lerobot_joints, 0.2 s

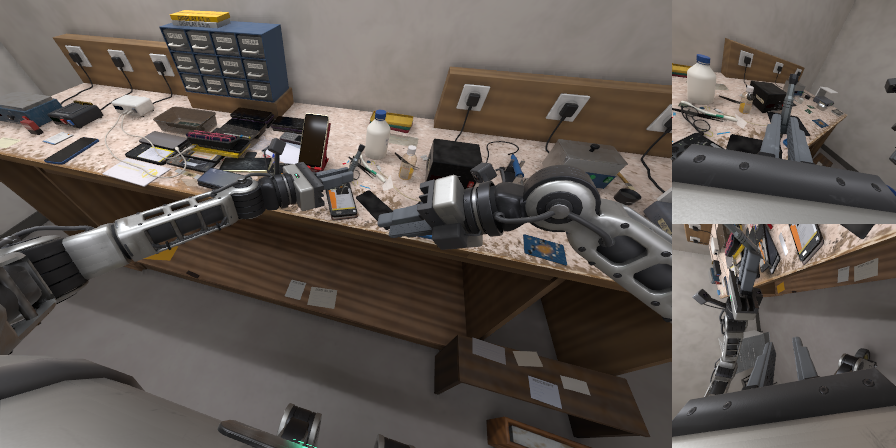R joints 50 40 -57 116 -98 56 55, 404 6 194, 12 79 -60, 17 -61 -77, 25. L joints 33 49 -52 97 -23 12 -94, 545 119 171, 65 -76 -6, -74 -65 15, 11. Torso joints 417. Camera 116 21 508, 64 18 -75, 27 -96 0
{"right_j1.pos": 50.3, "right_j2.pos": 40.0, "right_j3.pos": -57.2, "right_j4.pos": 116.4, "right_j5.pos": -98.5, "right_j6.pos": 55.7, "right_j7.pos": 54.8, "right_grip.pos": 23, "left_j1.pos": 33.1, "left_j2.pos": 49.1, "left_j3.pos": -52.5, "left_j4.pos": 97.0, "left_j5.pos": -22.7, "left_j6.pos": 11.9, "left_j7.pos": -94.5, "left_grip.pos": 10, "t1.pos": 417.4}

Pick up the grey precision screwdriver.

{"right_j1.pos": 50.3, "right_j2.pos": 40.0, "right_j3.pos": -57.2, "right_j4.pos": 116.5, "right_j5.pos": -98.5, "right_j6.pos": 55.7, "right_j7.pos": 54.9, "right_grip.pos": 23, "left_j1.pos": 32.4, "left_j2.pos": 51.1, "left_j3.pos": -51.7, "left_j4.pos": 97.4, "left_j5.pos": -26.2, "left_j6.pos": 23.6, "left_j7.pos": -98.9, "left_grip.pos": 0, "t1.pos": 417.4}
